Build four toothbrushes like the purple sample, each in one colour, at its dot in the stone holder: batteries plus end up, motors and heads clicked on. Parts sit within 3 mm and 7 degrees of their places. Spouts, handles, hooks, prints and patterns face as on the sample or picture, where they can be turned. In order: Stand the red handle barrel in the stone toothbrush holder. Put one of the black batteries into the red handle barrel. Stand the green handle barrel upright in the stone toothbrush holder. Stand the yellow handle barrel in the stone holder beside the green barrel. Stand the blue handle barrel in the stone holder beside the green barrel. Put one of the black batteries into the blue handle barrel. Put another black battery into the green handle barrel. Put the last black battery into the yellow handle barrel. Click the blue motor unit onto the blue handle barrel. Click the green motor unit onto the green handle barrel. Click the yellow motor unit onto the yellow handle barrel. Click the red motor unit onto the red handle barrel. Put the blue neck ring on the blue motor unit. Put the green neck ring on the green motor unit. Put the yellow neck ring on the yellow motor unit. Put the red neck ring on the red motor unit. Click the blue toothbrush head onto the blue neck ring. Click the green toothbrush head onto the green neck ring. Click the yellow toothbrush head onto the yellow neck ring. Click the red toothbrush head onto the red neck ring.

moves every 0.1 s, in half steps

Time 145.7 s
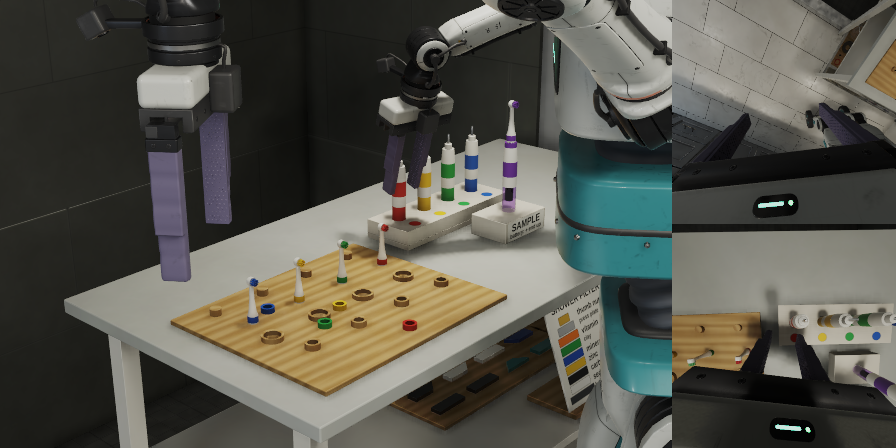C521 R523666718485597520582501558045e604573712 L466599488500600500516500599128e537530463

R449482413496512498500
R439488416494512498500e424532497
R435492418494512498496e416528493
R433494420494514498500
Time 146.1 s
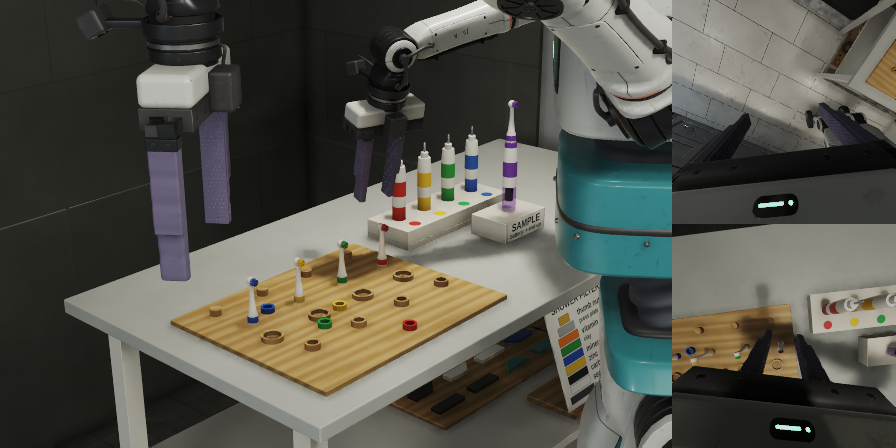C521 R509663699488598518587502550045e589580711 L466599488500600500516500599128e537530463

R433496418494514498500
R433494418494514498500
R431494420494514498500
R431494420494514498500
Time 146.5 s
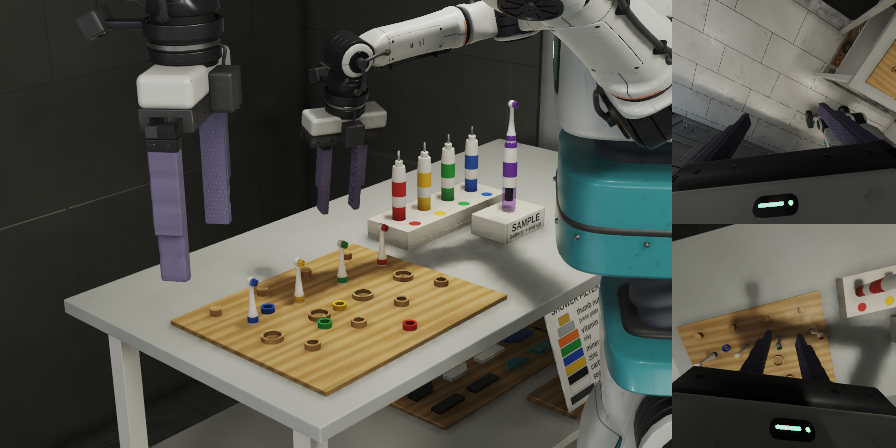C521 R494662681492599514592501540043e569586706 L466599488500600500516500599128e537530463

R433494420494514498500
R433494420494512498500
R433496420494512500500
R433508420494514500500
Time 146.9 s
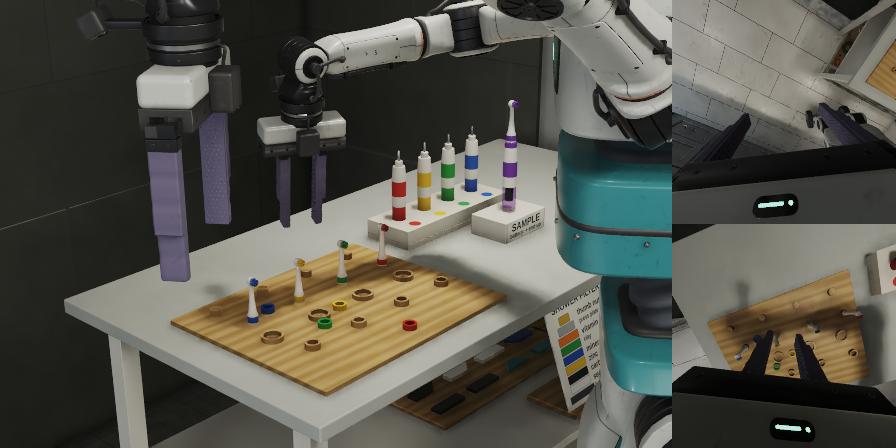C521 R479661664496599511595501530041e550590694 L466599488500600500516500599128e537530463

R435522424496512500500
R444548434496510500500
R457572449496510500500
R476582470496510500500
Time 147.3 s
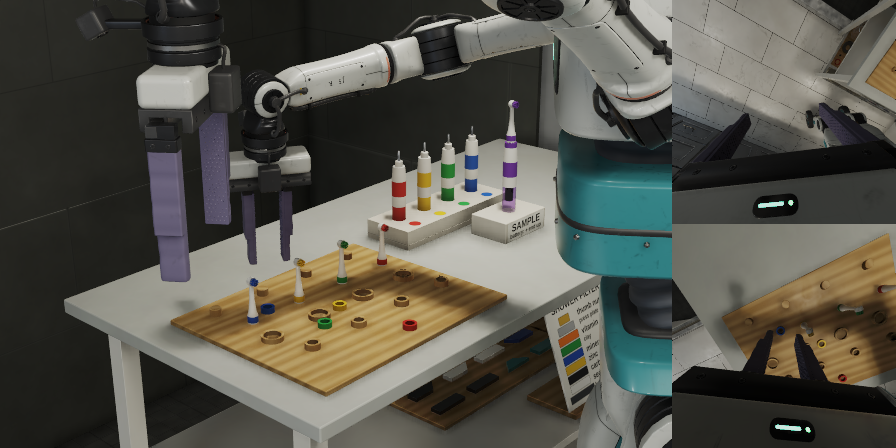C521 R468673650498600508598500522041e537595679 L466599488500600500516500599128e537530463

R489578487
R496560498498502502500
R498536500
R498516502
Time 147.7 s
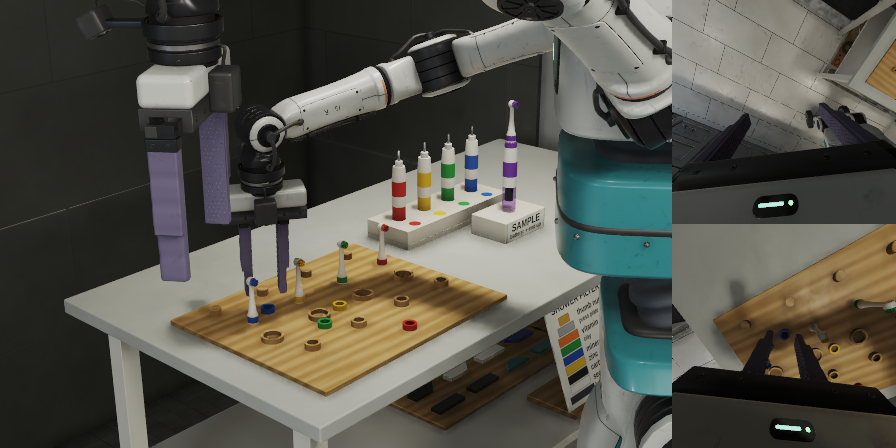C521 R467684650498600507598500520041e536600674 L466599488500600500516500599128e537530463

hold
hold
hold
hold
R502516498
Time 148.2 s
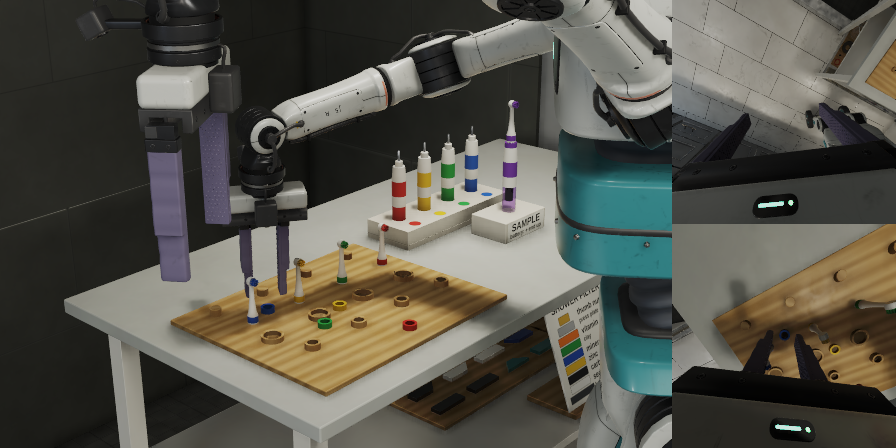C521 R467684650498600506598501520041e536601674 L466599488500600500516500599128e537530463

R504532498502500498500
R504536498
R500528500
R500516500
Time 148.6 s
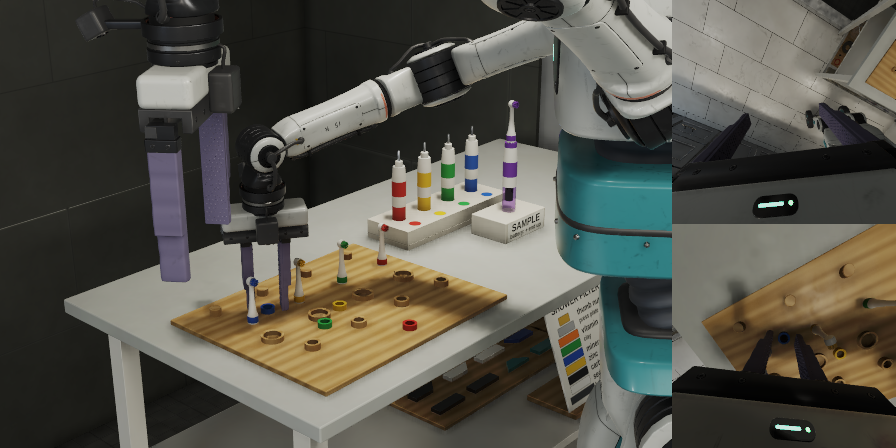C521 R468691649499600507598500520041e536603671 L466599488500600500516500599128e537530463

hold
hold
R500500502500500500460
hold
R500500500
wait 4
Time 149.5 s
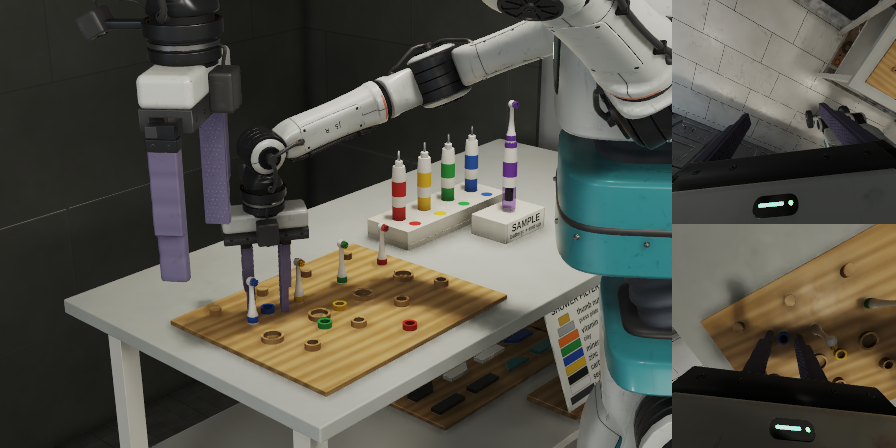C521 R468691649499600507598500520041e536603671 L466599488500600500516500599128e537530463

hold
hold
hold
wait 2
R500484500
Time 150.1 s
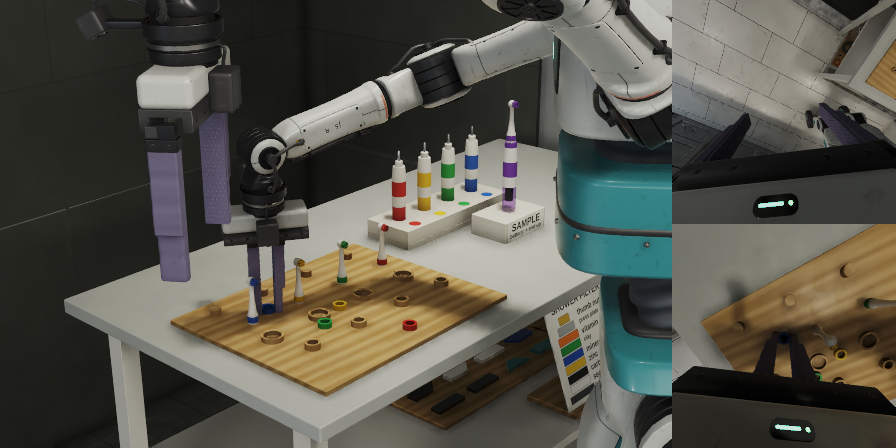C521 R468691649499600507598500520021e536603671 L466599488500600500516500599128e537530463

R500462500
R502432502
R505408508
R515398519
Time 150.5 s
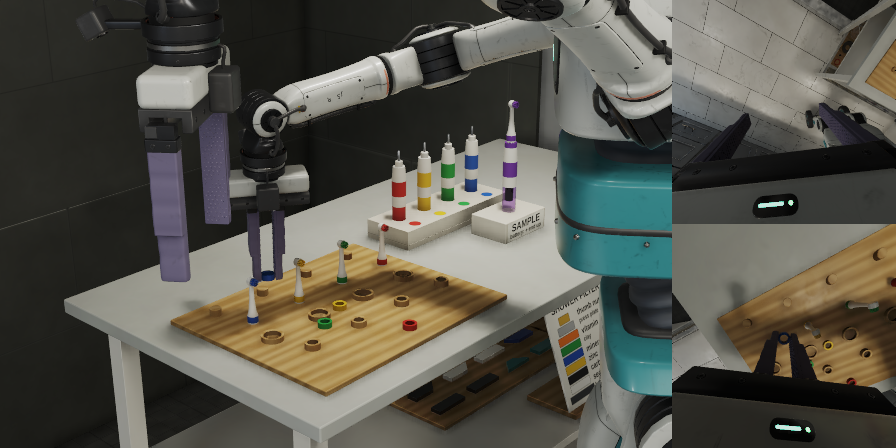C521 R469674651498600508598500520021e537598676 L466599488500600500516500599128e537530463

R526402530
R537414546
R548432563500498498500
R559454576
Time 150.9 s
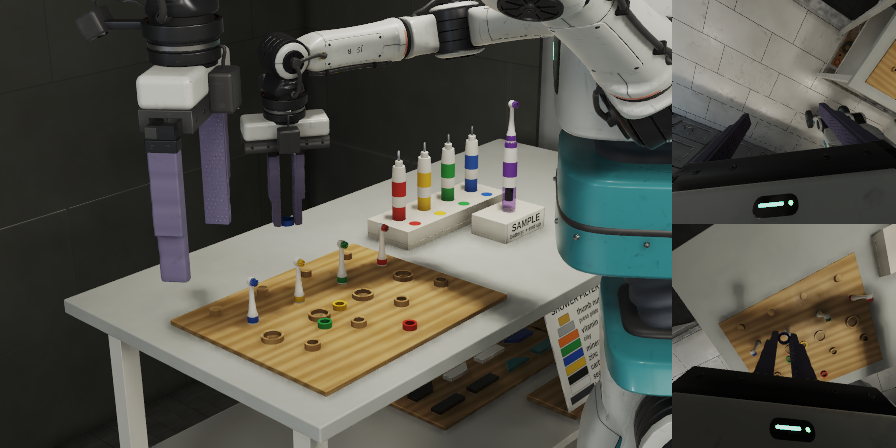C521 R478657662498600508598500521021e544590689 L466599488500600500516500599128e537530463

R565474582
R567486584
R567488586500498500500
R567488586
